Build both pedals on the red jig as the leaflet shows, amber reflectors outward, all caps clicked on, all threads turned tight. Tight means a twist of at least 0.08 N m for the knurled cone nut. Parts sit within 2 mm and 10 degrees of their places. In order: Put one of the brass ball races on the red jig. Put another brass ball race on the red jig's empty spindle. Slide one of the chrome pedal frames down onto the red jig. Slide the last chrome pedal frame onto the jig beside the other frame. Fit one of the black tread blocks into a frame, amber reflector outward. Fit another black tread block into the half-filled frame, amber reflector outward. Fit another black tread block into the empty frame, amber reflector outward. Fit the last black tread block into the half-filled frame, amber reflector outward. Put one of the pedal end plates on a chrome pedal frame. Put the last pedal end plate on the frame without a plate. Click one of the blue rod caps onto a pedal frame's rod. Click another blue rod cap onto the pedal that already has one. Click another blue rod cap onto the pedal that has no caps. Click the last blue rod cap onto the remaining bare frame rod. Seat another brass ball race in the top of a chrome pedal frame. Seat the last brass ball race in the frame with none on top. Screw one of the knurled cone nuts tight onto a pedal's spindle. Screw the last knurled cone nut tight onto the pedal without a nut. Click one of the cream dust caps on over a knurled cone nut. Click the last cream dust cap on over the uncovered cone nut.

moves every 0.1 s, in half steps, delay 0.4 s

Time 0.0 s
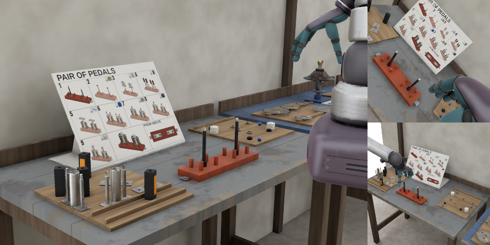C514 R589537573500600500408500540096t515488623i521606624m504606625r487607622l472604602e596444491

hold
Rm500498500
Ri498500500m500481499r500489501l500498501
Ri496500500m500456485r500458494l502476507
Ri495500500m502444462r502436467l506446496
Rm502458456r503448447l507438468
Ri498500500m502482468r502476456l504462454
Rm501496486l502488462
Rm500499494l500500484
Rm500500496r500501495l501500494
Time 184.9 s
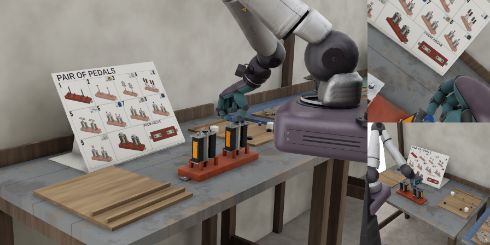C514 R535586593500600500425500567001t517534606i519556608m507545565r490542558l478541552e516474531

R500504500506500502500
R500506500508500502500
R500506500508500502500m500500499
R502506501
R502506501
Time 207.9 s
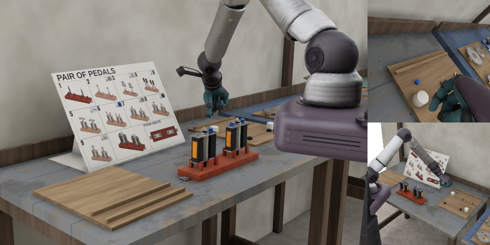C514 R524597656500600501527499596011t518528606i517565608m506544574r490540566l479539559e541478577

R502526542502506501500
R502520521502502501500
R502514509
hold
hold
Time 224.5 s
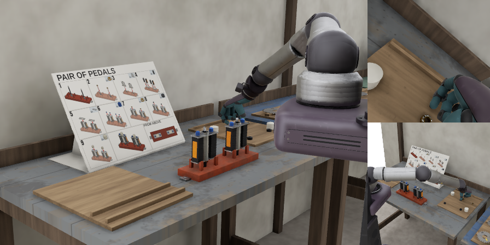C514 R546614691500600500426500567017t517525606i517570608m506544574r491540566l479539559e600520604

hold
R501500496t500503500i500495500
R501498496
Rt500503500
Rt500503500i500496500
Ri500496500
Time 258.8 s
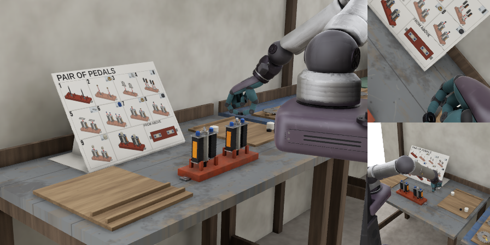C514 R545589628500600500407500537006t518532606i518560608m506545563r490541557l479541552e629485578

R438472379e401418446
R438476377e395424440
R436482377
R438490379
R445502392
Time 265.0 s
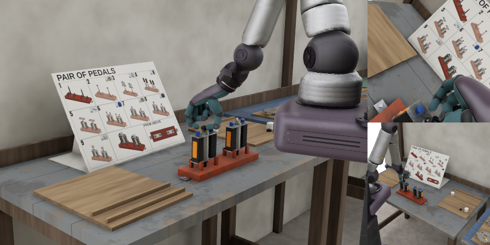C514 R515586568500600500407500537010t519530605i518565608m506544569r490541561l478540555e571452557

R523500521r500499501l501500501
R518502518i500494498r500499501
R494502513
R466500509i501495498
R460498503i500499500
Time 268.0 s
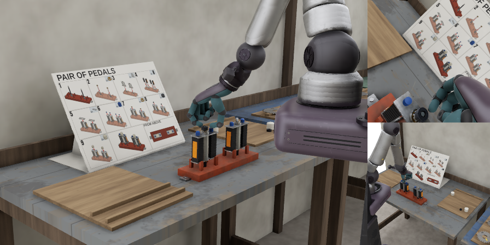C514 R516586573500600500407500537010t517529607i518563608m506544575r490540566l479539560e574453560

R478500477t504503498
R477500481
R483500489t502504497
hold
Rt499500500
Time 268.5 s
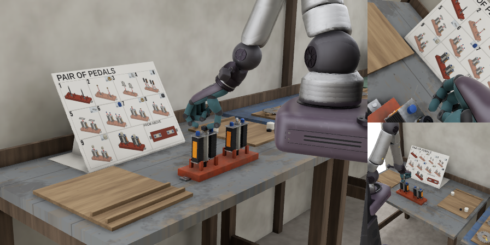C514 R513586571500600500407500537013t515526608i518565608m506544575r490540566l479539560e571452558

hold
hold
Rt499499501
R513500498
R537500496
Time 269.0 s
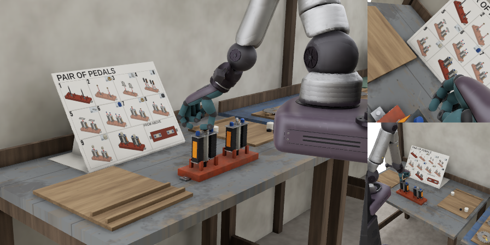C514 R509586568500600501407500537009t519530605i518565608m506544575r490540566l479539560e567452557

R545500497
R538498499
R522498504
R513500512
R513500519
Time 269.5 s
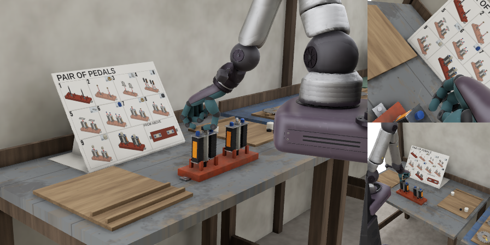C514 R511586568500600500407500537010t517529606i518565608m506544575r490540566l479539560e568452557

R518500522
R523500521i500496499
R523500519i500495499
R508502517i500494499
R478502510i500493499
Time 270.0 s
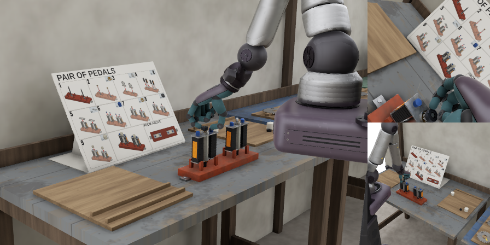C514 R516586569500600501407500537012t517529607i518568608m506544575r490540566l479539560e573452558

R459500505i500496499
R465500500i500500499
R481498494i500502500
R491498489
R488500484i500502501
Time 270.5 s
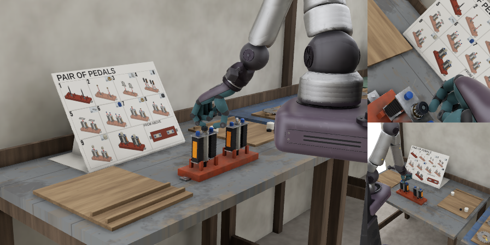C514 R517586573500600500407500537010t517529607i518563608m506544575r490540566l479539560e576453560

R483500478
R480500477t503502498
R477500479t504503498
R491500483t503504497
R522500488
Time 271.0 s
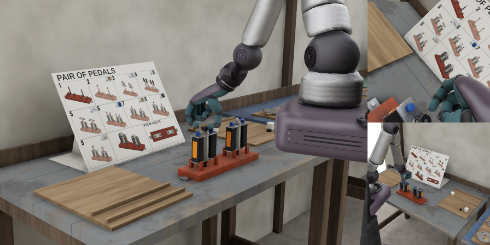C514 R514586572500600500407500537012t515527608i518564608m506544575r490540566l479539560e571453559

R542500494t499500500
R538498499
R524498505
R513500512
R513500519
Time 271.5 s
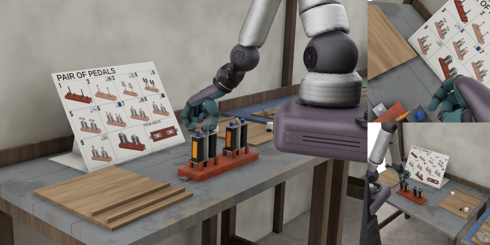C514 R512586568500600501407500537009t519530605i518565608m506544575r490540566l479539560e568452557

R518500522i499497499
R522500523
R523500521i500495498
R508502515i501494498
R478502510
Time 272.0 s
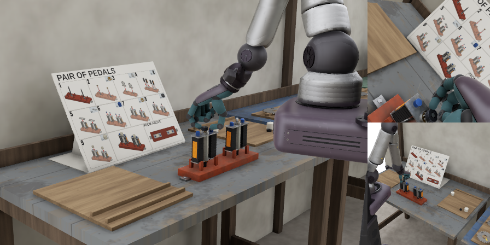C514 R516586569500600501407500537012t518529606i518568609m506544575r490540566l479539560e572452557

R461500505i500497499
R465500500i500501500
R479498494i500502501
R489498488
R486500483
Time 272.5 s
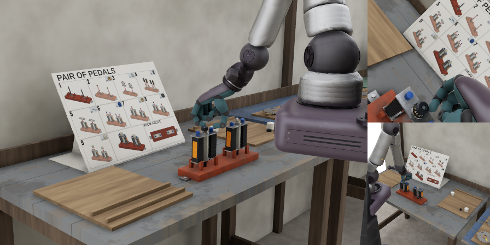C514 R517587573500600500407500537009t518529606i518563607m507544575r490540566l479539560e575453560

R483500478
R480500477t503502499
R475500478
R491500483t503503498
R522502488t502503498e516498501
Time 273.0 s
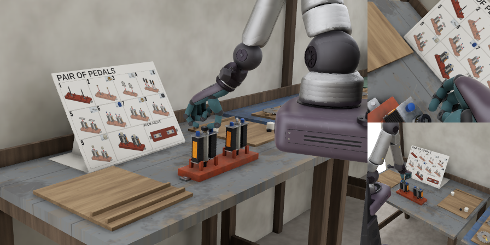C514 R514586572500600500407500537012t515528607i518565608m506544575r490540566l479539560e571453559

R542500494t500501500e532498505
R537498501t499500501e531498509
R522498504e519500506
R514500510t499499500e514502508
R514500517
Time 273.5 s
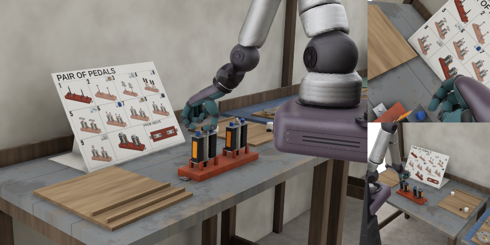C514 R511587568500600500407500537010t519529606i518565608m506544575r490540566l479539560e568452556

R518500522
R522502523i499496499
R523502521
R510502515i500494498
R484500506
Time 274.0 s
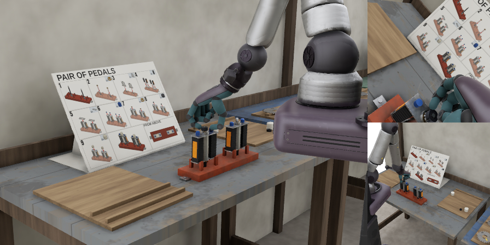C514 R516586569500600501407500537012t518529606i518568609m506544575r490540566l479539560e572452558

R465500500i500496498
R465500498i500498499
R476500495i500501500
R488498492i500502501
R488498486
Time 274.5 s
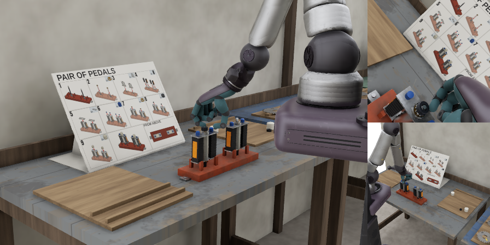C514 R517587573500600500407500537010t518529606i518564607m507544575r490540566l479539560e576453560

R484500483
R482500482t502502499
R480500484
R481500488t501503498
R488500492t500503498
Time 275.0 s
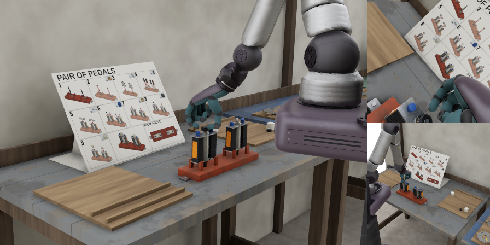C514 R513587571500600500407500537012t516527607i518564607m506544575r490540566l479539560e571453559

hold
Rt499500500
hold
hold
R521498498
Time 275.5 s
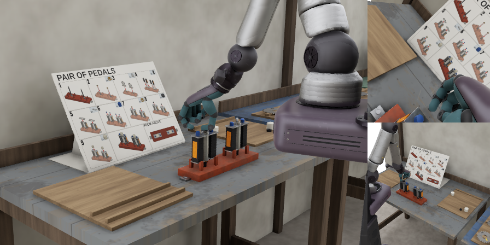C514 R510587568500600500407500537010t518529606i518564607m506544575r490540566l479539560e567453557

R536498498
R540500499
R531500501
R519500506
R514500510
R516500517i499499500
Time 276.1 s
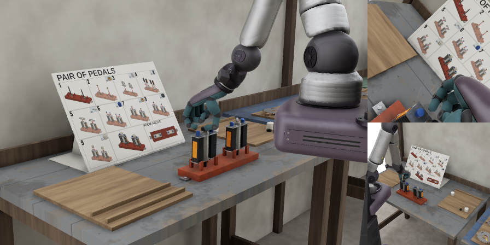C514 R513587568500600501407500537010t517529606i518564607m506544575r490540566l479539560e568452557

R519500520
R522500519i499496499
R516500515i500495499
R495500509
R474500505i500495498
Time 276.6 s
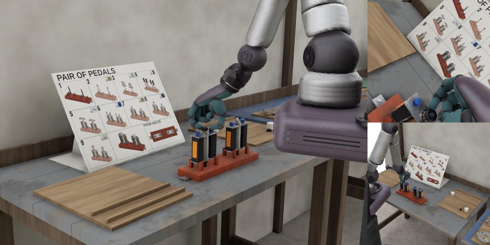C514 R516587569500600501407500537011t517529606i518568608m506544575r490540566l479539560e572452558

R466500500i500496498
R473500498i500499499
R485500494i500501500
R488498490i500502501
R486500485t502501500
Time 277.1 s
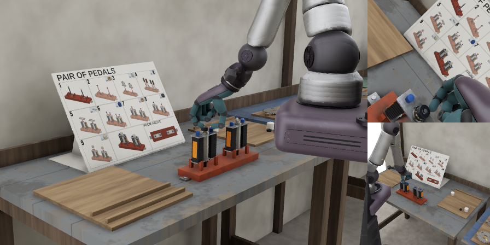C514 R516587573500600500407500537010t517529606i518564607m506544575r490540566l479539560e574453560

R482500482
R480500482t503502499
R480500484
R501502490t502503498
R527500493
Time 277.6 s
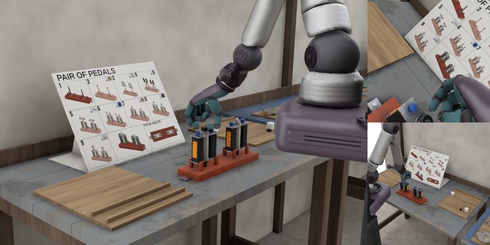C514 R513587571500600500407500537012t515527607i518565608m506544575r490540566l479539560e570453559

R538500497t499500500
R531498501
R520500504
R514500510
R516500517
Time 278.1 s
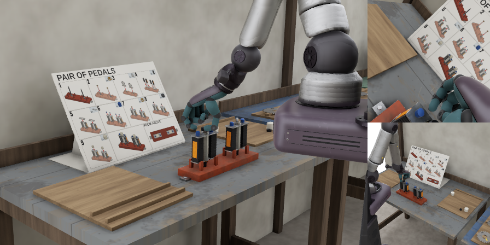C514 R513587568500600501407500537009t519530606i518565608m506544575r490540566l479539560e568452557

R519500520
R520500518
R516500515i500495498
R497500510i500494498
R475500505i500494498
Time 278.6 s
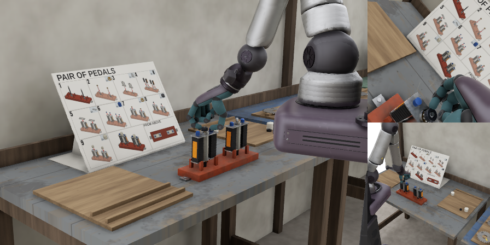C514 R516587570500600501407500537012t518529606i518568609m506544575r490540566l479539560e572452558

R466500500
R473500498
R483498495i500501500
R489498488i500502501
R486498483
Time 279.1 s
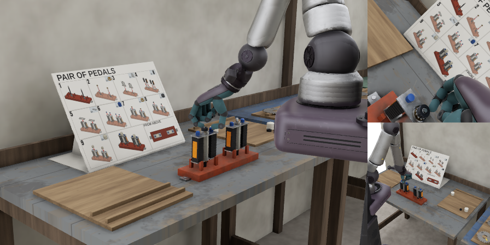C514 R516587573500600500407500537009t517529606i518563607m507544575r490540566l479539560e573453560

R483500480t502502499
R480500482
R482500484t503503498
R501500490
R527498493t501503498
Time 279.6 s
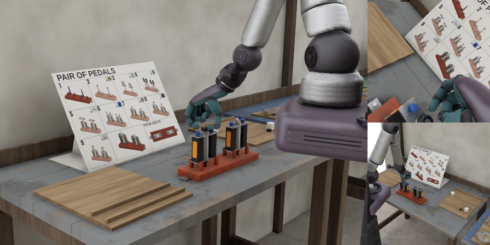C514 R513587571500600500407500537012t516527607i518564608m506544575r490540566l479539560e570453559

R538498499t500501500
R531498501t499499501
R520500504
R514500510
R516500517
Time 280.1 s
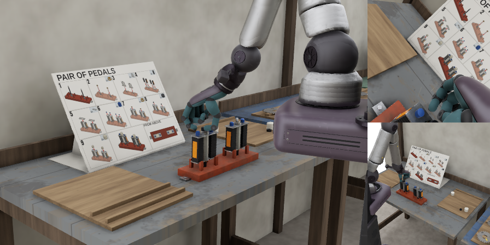C514 R513587568500600501407500537009t519530605i518565608m506544575r490540566l479539560e568452557

R520500523i499498499
R524500526
R521502527
R499502512i500495499
R474500503i500495499
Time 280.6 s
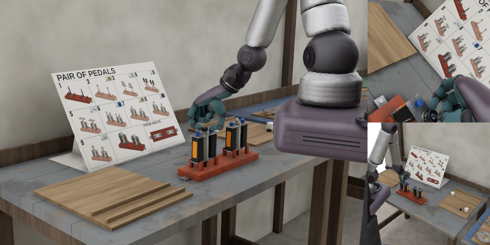C514 R516587569500600501407500536012t518529607i519568609m506544575r490540566l479539560e571452558

R466500500i500497499
R473500498
R485500495i500501500
R489498488
R486498483i500502501
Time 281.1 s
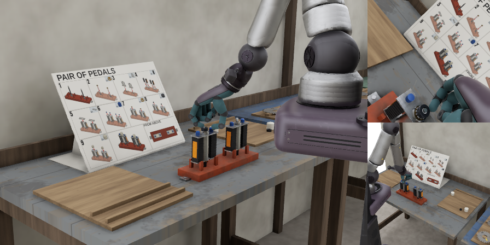C514 R516587573500600500407500537010t518529607i518564608m507544575r490540566l479539560e573453560

R487498481t502502499
R497500489t503502498
R513500500t503503498
R515500505
Rt501503498
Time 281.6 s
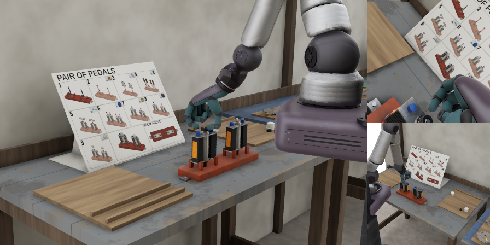C514 R513587571500600500407500537012t516527608i518565608m506544575r490540566l479539560e570453559

Rt500501500
Rt499499501
R502500499t499499501
hold
Rt499505500i500495500
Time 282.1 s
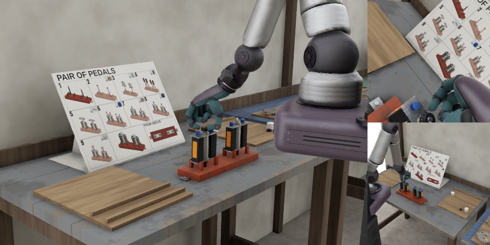C514 R514587570500600501407500537010t519530606i518565608m506544575r490540566l479539560e570452558

R502504501
Ri501495500
Rt500498499i500499499
Rt501504497i501494497m500500498r500500498l500501499
Rt502511494i502488493m500500497r500500497l500500497
R502500499500508500500t502516492i503485491m500500497l501500497
R502500499500522500500m500500497r500500497l501500497
